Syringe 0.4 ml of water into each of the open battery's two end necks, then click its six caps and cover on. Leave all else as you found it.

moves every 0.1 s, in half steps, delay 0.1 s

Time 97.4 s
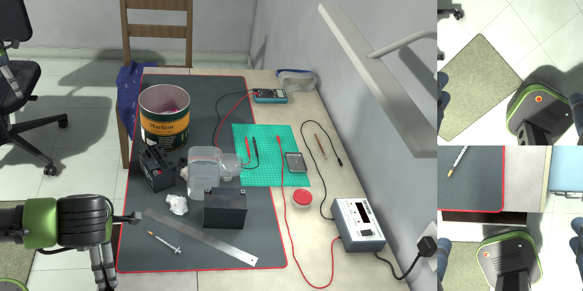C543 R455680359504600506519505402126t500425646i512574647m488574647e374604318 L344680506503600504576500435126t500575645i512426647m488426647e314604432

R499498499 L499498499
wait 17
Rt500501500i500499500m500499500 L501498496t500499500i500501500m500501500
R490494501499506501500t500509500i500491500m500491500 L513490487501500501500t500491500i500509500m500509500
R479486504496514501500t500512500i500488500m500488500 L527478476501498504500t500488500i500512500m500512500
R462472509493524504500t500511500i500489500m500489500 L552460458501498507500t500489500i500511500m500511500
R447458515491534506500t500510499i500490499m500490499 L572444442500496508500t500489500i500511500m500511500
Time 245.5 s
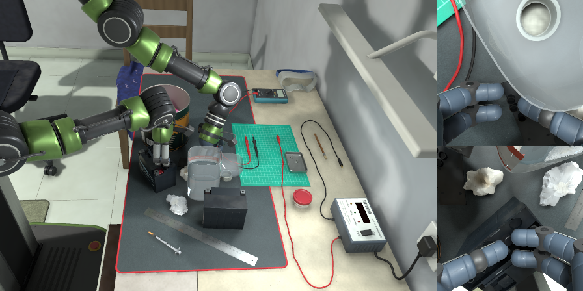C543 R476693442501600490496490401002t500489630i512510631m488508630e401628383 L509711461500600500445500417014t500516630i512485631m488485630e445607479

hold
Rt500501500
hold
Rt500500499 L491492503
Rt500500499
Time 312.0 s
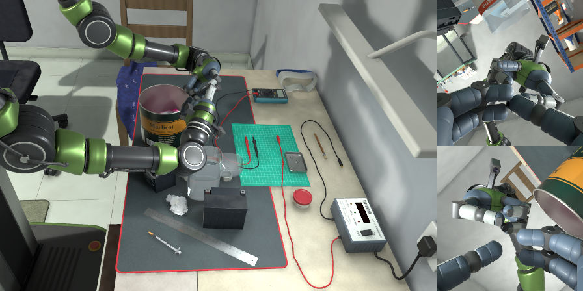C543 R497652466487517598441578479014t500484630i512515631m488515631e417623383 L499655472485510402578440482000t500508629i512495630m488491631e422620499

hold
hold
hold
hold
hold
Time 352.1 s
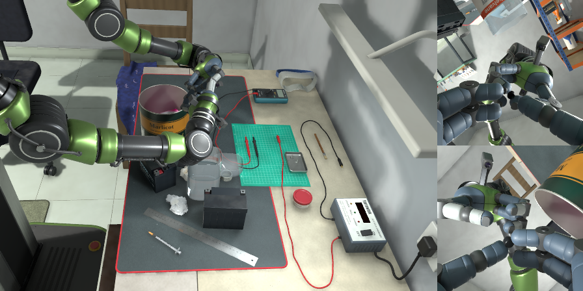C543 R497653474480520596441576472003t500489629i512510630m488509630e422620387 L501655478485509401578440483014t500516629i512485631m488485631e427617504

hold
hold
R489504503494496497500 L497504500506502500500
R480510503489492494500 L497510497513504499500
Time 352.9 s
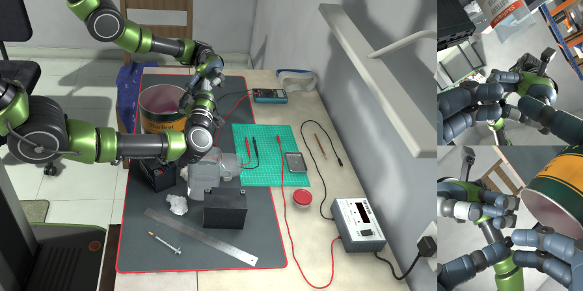C543 R492656474473531591448575459003t500489629i512510630m488509630e421620387 L501658477481521404576442472014t500516629i512485631m488485631e427617503

R451538492461472480500 L500536483545516489500
R452538491461472480500 L500538483545516489500
R452540488459474481500 L497538483545516487500
R455538485458476480500 L500536483544516485500
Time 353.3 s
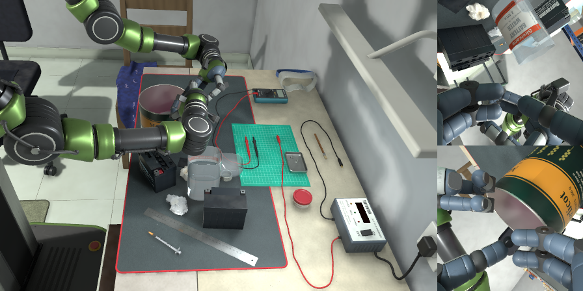C543 R484662472465552578464569437003t500489629i512510630m488509630e419621387 L501665474475545414570447452014t500516629i512485631m488485631e427617500

R458538482457478478500 L500536483544516485500
R461538480457480478500 L499536482544516482500
R464538477457484478500 L499536482544516482500
R466536474455486477500 L499536482543516481500
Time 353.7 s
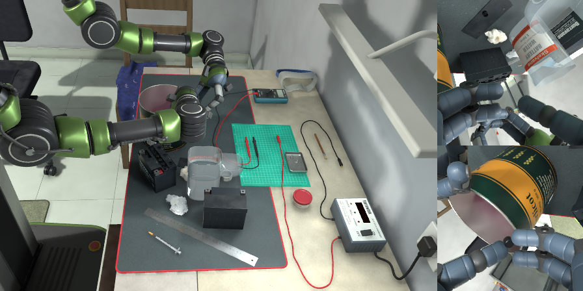C543 R478669468464572559480556419003t500489629i512510630m488509630e416623387 L501671471472566430561456434014t500516629i512485631m488485631e426619497

R471532473455488477500 L499536482541516479500
R474532470455488474500 L499538482541518479500
R475530468455492474500 L499538482541518477500
R478528466455494474500 L499538482541516477500
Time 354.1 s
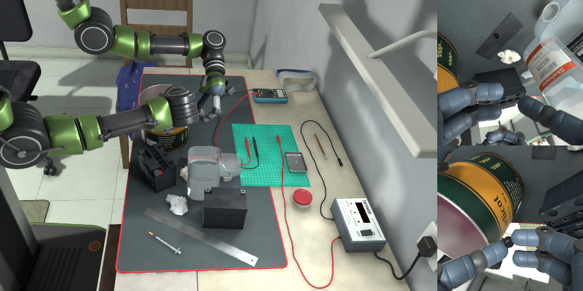C543 R474675463472588537492537407003t500489629i512510630m488509630e411624387 L502678468475583450550467420014t500516629i512485631m488485631e423621492

R479524464457496472500 L496538482540516475500
R484520463457498472500 L497536483540516475500
R484520463458502471500 L496538482539516474500
R488520464458504471500 L497538483539516474500
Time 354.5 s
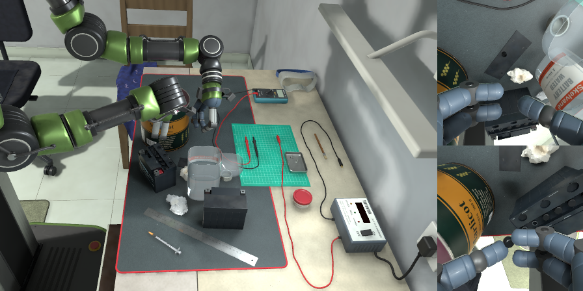C543 R471679457485598515498514401003t500489629i512510630m488509630e406626386 L502684466483594472539480410014t500516629i512485631m488485631e419623487

R489530469466504474500 L497540483537516472500
R493540476475502480500 L497544483536516474500
R495550486 L496560487529514478500
R497552494492500494500 L497578491520510486500
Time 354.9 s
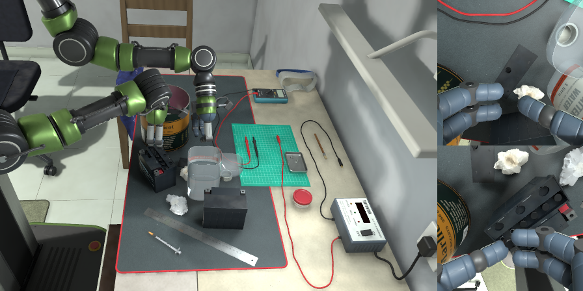C543 R470684451499600497497497400003t500489629i512510630m488509630e400628385 L502691463495600493529495404014t500516629i512485631m488485631e413625483

R496540499 L497580497511506492500
R497524500 L499570499
L497546500
hold
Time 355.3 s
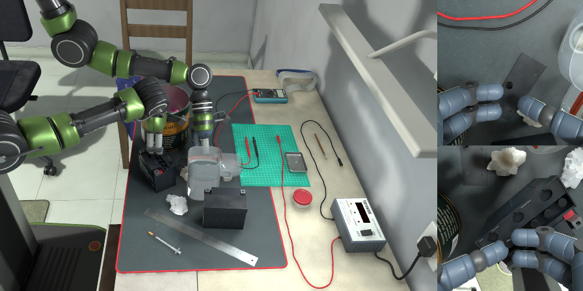C543 R470690450500600495497495400003t500489629i512510630m488509630e400628385 L502703463499600500525500403014t500516629i512485631m488485631e413626481

hold
R497500503
hold
hold
hold
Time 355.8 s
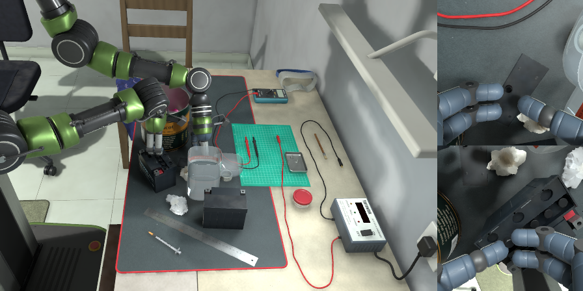C543 R470690450500600495497495400003t500489629i512510630m488509630e400628385 L502705462500600500525500403014t500516629i512485631m488485631e413625481

hold
R499500501 L499500501
R500500503
L500500503
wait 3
R499504501497502500500 L497508503
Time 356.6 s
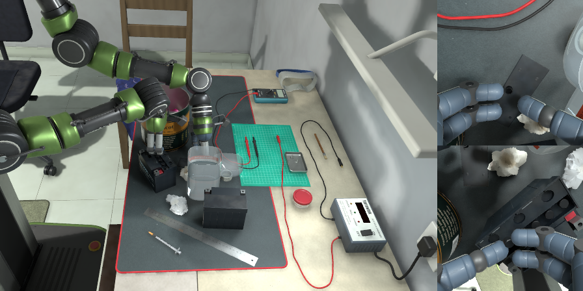C543 R470691451500600495497495400003t500489629i512510630m488509630e400628385 L502705463500600500525500403014t500516629i512485631m488485631e414625481

R499508501496502501500 L496516501
R499510501494502503500 L494522503
R499510501494500503500 L496524504
R499510501 L496526504
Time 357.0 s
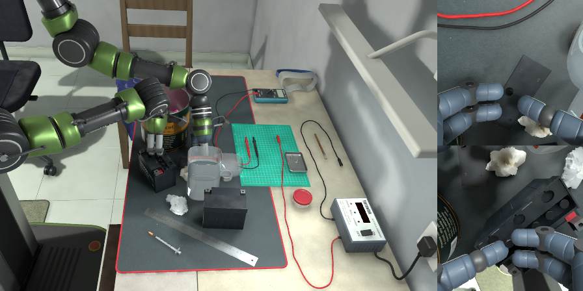C543 R471691451499600493496493400003t500489629i512510630m488509630e401627385 L502707463500600500525500403014t500516629i512485631m488485631e414625481

R497508500 L497524503
R497506500 L497516503
hold
hold
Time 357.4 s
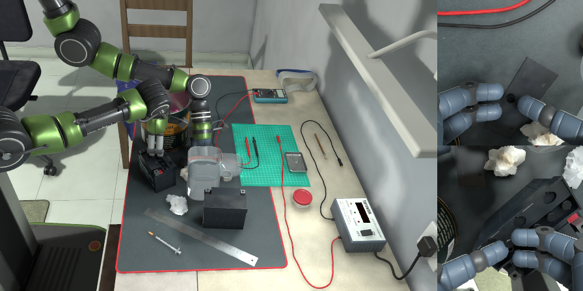C543 R471693450499600492496491400003t500489629i512510630m488509630e401627386 L502711463500600500525500403014t500516629i512485631m488485631e415625481

hold
Rt500501500i500498499 L499502501499500499500
Ri500499500 L499506501
Rt500499500i500501500m500501500 L499508501
Rt500498500i500502500m500503500 L497508500
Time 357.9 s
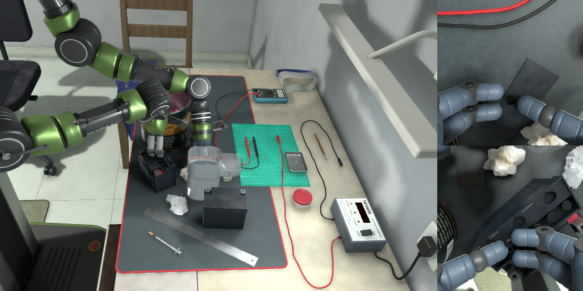C543 R471693450499600491496491400003t500489629i512510630m488509630e401627386 L502712463500600500525500403014t500516629i512485631m488485631e415625482

Rt500496500i500504500m500504500 L497508500
L496506501
R497500503503500503500 L497504503
R500498503507502504500m500502501
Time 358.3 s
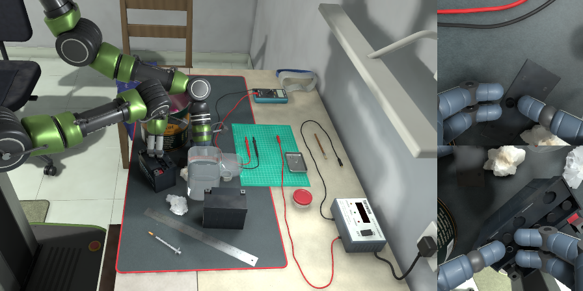C543 R471693450499600491496491400010t500486629i512513631m488512630e401627386 L502713463500600500525500403014t500516629i512485631m488485631e416624482

R500498503511502509500t500499500
R500498503511500509500 L499500501
R499498504510500507500
hold
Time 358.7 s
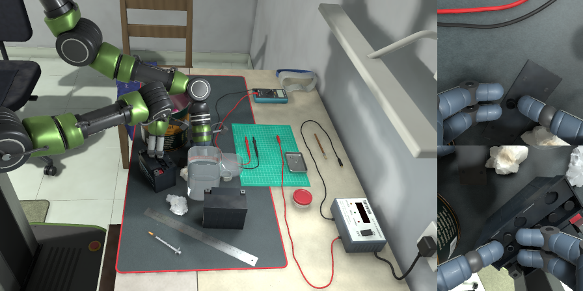C543 R471693451495600496496496400012t500485629i512514631m488514630e402627386 L502713463500600500525500403014t500516629i512485631m488485631e416624482

hold
R499500501500500500500
R499500501
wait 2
R499500501
R501500501t500504500i500496500m500496500 L496498501t500496500i500504500m500505500
Rt500505500i500495500m500495500 Lt500495500i500505500
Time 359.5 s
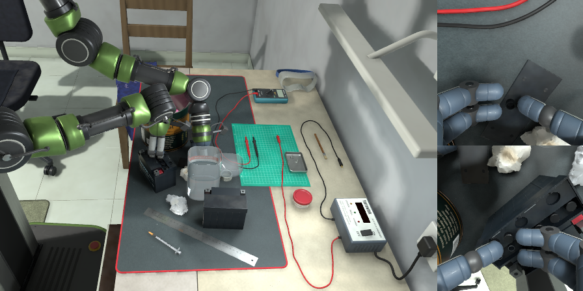C543 R471693451493600498496498400013t500484630i512514631m488514630e402627386 L502713463500600500525500403014t500516629i512485631m488485631e416624482

Rt500505500i500495500 Lt500495500i500505500m500506500
Rt500505500i500495500m500495500 Lt500495500i500505500m500506499
Rt500505500i500495500m500495500 Lt500495500i500505500m500506500
Rt500505500i500495500m500495500 Lt500495500i500505500m500505500
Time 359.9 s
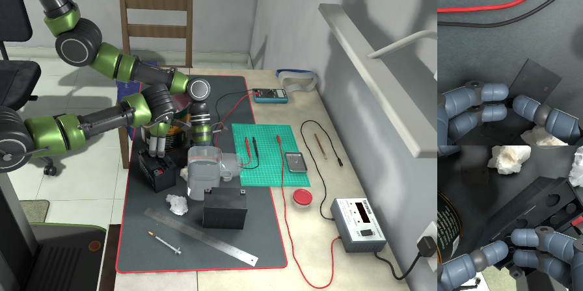C543 R471693451493600498496498400002t500490630i512509631m488509630e403627386 L502713463500600500525500403003t500511629i512490631m488491631e416624482

Rt500501499i500498499m500500499 Lt500499499i500500499m500501499
Rt500502497i500497497m500501499 Lt500498498i500500499m500503497
hold
Rt500504498i500495498m500498500 Lt500497498i500502499m500504497
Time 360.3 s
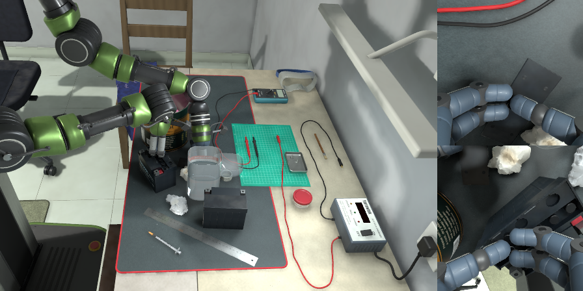C543 R471693451493600498496498400000t500491630i512508632m488506630e403627386 L501713463500600500525500403000t500509630i512493630m488492631e416624482

Lm500504498
hold
hold
hold
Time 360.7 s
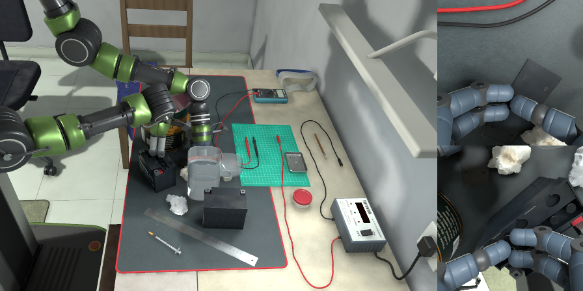C543 R471693451493600498496498400000t500492629i512508632m488505630e403627386 L502713463500600500525500403000t500509629i512495629m488492631e416624482

R496498501 L499492501
R496496501 L499482501
R496494501 L497472503
R496492501 L496464504497498500500
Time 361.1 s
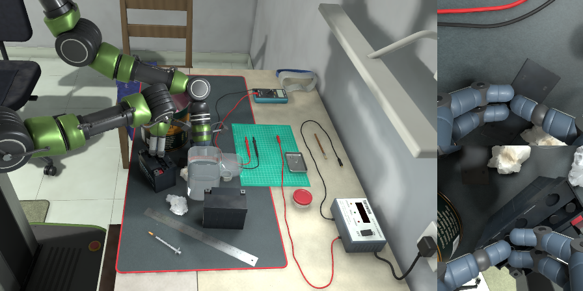C543 R471692451493600498496498400000t500492629i512508632m488504630e402627386 L502712463500600500525500403000t500509629i512495629m488492631e415625482

R493494501 L496448504493496504500
R490496501 L494434506487494507500
R487498501 L493420507484492510500
R487500501 L491414508481490512500
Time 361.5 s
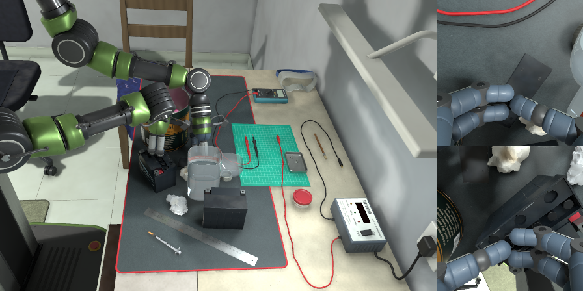C543 R470691451493600498496498400000t500492629i512508632m488504630e402627385 L501705463499600497527497404000t500509629i512495629m488492631e413625482

R487500501t500503499i500494496 L493408510481490512500
R487500501 L493408510481490512500
R487500501 L493408510481492512500
R487500501 L491408508481492512500
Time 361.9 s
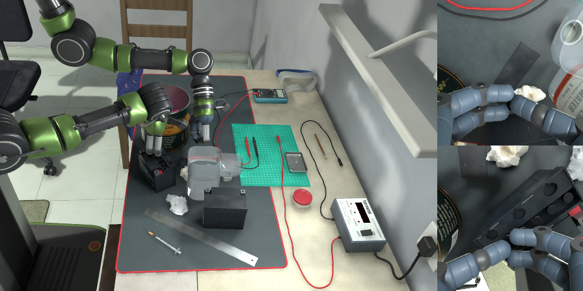C543 R469691451493600498496498400000t500492630i512508632m488504630e401627385 L500691464493599487532489406000t500509629i512495629m488492631e412626484

R489500500 L491408508481492512500
R489502500 L491408508481490512500
R490502501 L493408510481490512500
R490504501 L493410510481490512500
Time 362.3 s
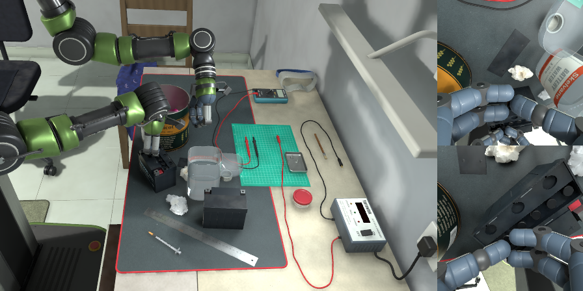C543 R467691450493600498496498400000t500492630i512508631m488504630e399628384 L499676465488596476538482409000t500509629i512495629m488492631e412626485

L493418507483492511500
R496504501 L493434507486494508500
L494456506
L497476503494498503500
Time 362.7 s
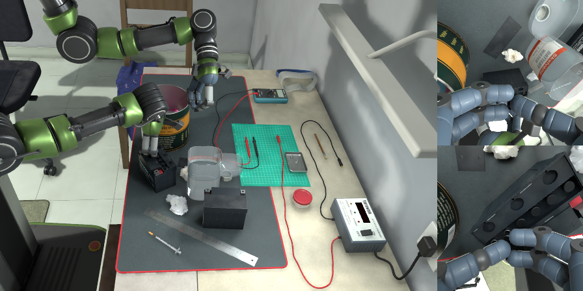C543 R466692450493600498496498400000t500492630i512508631m488504630e399628383 L498663466484593467543477413000t500509629i512495629m488492631e414625487

L497490503
L499498501499500501500
hold
hold
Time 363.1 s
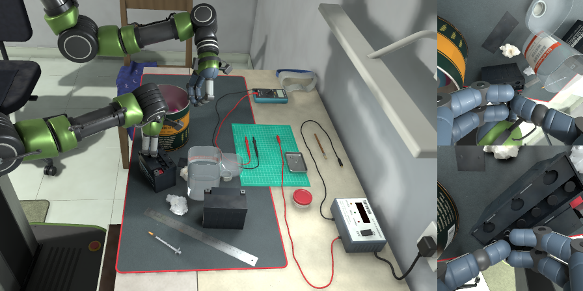C543 R466692450493600498496498400000t500492630i512508631m488504630e399628383 L498660466483592465544475414000t500509629i512495629m488492631e414625487

R500502503
R500504503500498500500
R500504503
hold
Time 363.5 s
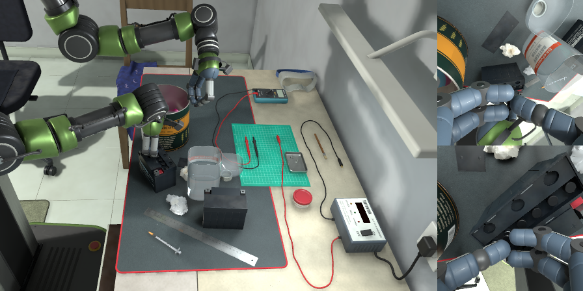C543 R466692450493600498496498400000t500491631i512508631m488504630e399628384 L498660466482592465544475414000t500509629i512495629m488492631e414625487

Ri500495498
hold
hold
R499502501
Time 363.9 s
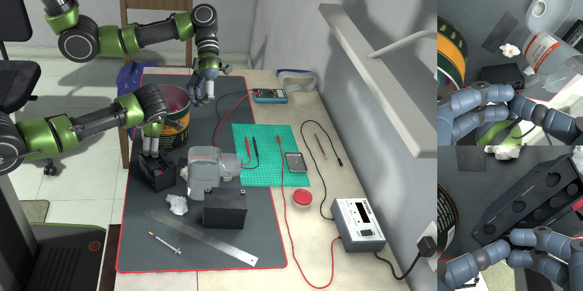C543 R467693450493600498497498400000t500491631i512508632m488504630e399628384 L498660466482592465544475414000t500509629i512495629m488492631e414625487

R499504501t500503498i500496498
Rt500501499i500499499
Rt500499500i500501500m500501500
Rt500497500i500502500m500503500
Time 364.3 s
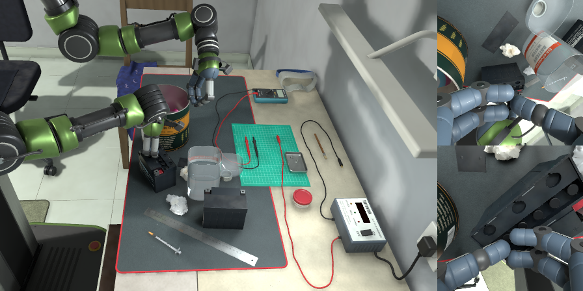C543 R467693450493600498497498400000t500491630i512509632m488504630e399628384 L498660466483592465544475414000t500509629i512495629m488492631e414625487

Rt500496500i500504500m500504500
Rt500496500m500504500
hold
Rt500499500m500503501
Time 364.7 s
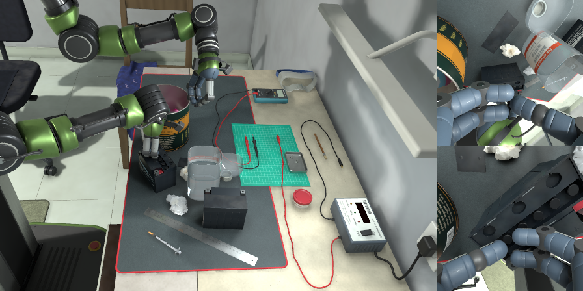C543 R467693450493600498497498400005t500488630i512511632m488508630e399628384 L498660466482592465544475414000t500509629i512495629m488492631e414625487

Ri500500499
hold
R496498501t500501499i500499499
hold
R497496503
R499496501
